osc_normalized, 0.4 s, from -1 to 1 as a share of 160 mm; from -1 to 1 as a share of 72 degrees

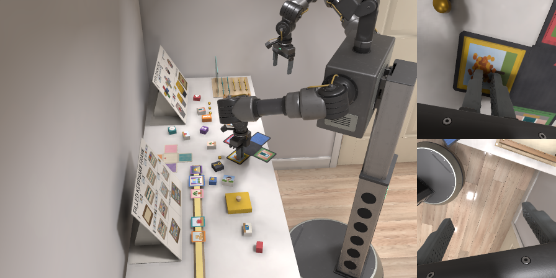R 439 -261 312, 0 0 -100, 88 -48 0, 95. L 479 115 15, -1 0 -100, -18 -98 1, 13. Base. Camera -187 1570 1321, 40 -69 -60, -87 -48 -2

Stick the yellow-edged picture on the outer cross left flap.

[0.000, 0.000, 0.000, 0.000, 0.000, 0.000, -0.74, 0.136, -0.026, 0.004, 0.000, 0.000, 0.000, 0.77, 0.000, 0.000, 0.000]
